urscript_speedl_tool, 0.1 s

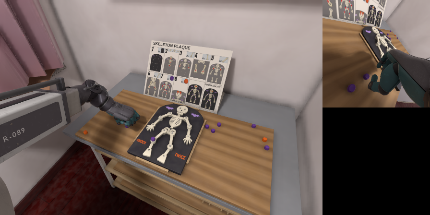R -180 577 553, 1 100 -2, 100 -1 -1, 9, tips 18 28 104, 18 68 105, 6 36 86, -9 31 77, -18 32 69. Base. Camera 1382, -4 66 75, 100 6 0

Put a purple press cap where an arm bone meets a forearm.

speedl(in_tool([0.024, -0.021, 0.017, -0.03, 0.00, -0.16]), a=5)
rq_move(232)
set_thumb([0.000, 0.000, 0.000])
set_index([0.000, 0.000, 0.000])
set_middle([0.000, 0.000, 0.000])
set_ring([0.000, 0.000, 0.000])
set_little([0.000, 0.000, 0.000])
set_base([0.000, 0.000, 0.00])
